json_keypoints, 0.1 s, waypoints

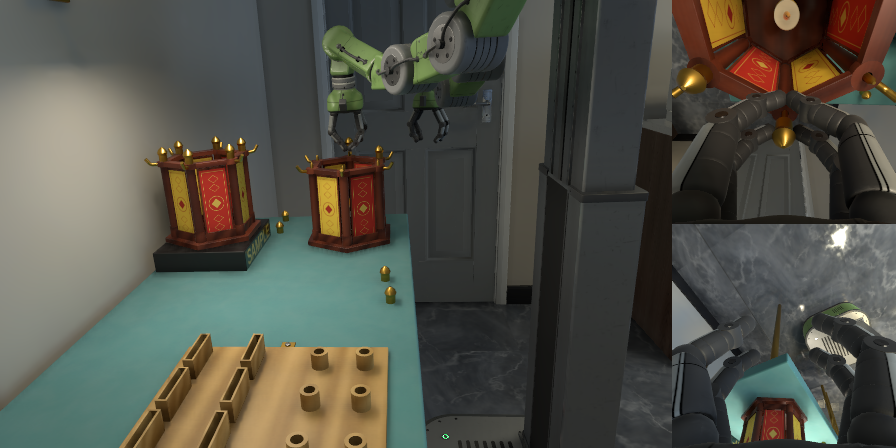R 152 -616 191, 0 0 -100, -90 43 0, 51, tips 18 -33 147, 18 33 147, -18 32 146, -18 -32 146. L 383 -317 230, -1 -12 -99, 100 -1 -1, 0, tips 18 8 146, 18 -5 146, -18 -15 147, -18 16 146. Base. Camera 264 1043 455, 12 -94 -31, -99 -10 -6
{"right": {"points": [151.7, -615.7, 311.0, 183.9, -631.1, 191.2, 120.3, -600.5, 190.9], "thumb": [18.3, -33.4, 146.6], "index": [18.4, 33.2, 146.5], "middle": [-18.4, 32.5, 146.4], "ring": [-18.4, -32.4, 146.3]}, "left": {"points": [384.7, -302.8, 349.5, 393.3, -316.8, 230.2, 373.3, -316.6, 230.4], "thumb": [18.4, 7.7, 145.9], "index": [18.4, -5.2, 146.2], "middle": [-18.4, -15.5, 146.6], "ring": [-18.4, 16.0, 146.4]}, "base": [0.0, 0.0, 0.000]}

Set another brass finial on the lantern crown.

{"right": {"points": [152.0, -616.0, 310.8, 184.1, -631.4, 190.9, 120.6, -600.9, 190.7], "thumb": [18.3, -33.9, 146.5], "index": [18.4, 33.1, 146.6], "middle": [-18.4, 32.4, 146.3], "ring": [-18.4, -32.8, 146.1]}, "left": {"points": [385.1, -302.6, 334.2, 393.8, -316.7, 214.9, 373.8, -316.6, 215.1], "thumb": [18.4, 5.1, 144.8], "index": [18.4, -2.0, 144.1], "middle": [-18.4, -10.5, 144.9], "ring": [-18.4, 10.9, 144.7]}, "base": [0.1, 0.3, 0.001]}
